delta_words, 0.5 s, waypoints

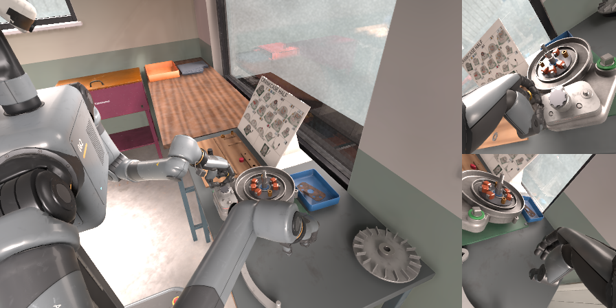R 118 570 388, -1 100 -2, 70 2 71, 30, tips 17 24 124, 26 70 125, 6 70 125, -13 40 67. L -82 603 670, -1 100 0, -81 0 -59, 4, tips 18 -31 107, 25 -58 109, 6 -44 68, -13 -41 60. Base. Camera 702, -5 58 82, 100 8 0

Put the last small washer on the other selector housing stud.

R open 1t500500500i500500501m500500500r500500501 L down 4 close 4t501498499i500503499m500500500r500500500 B500500500
